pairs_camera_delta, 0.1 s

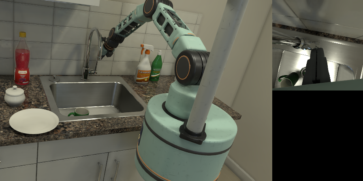R -235 -189 1626, -55 54 64, 66 -19 73, 0. Camera 1585, 19 -89 -41

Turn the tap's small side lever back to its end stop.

position x=-3 y=+0 z=-1 rotation rx=+0.0 ry=-0.1 rz=+0.1 grip=+1
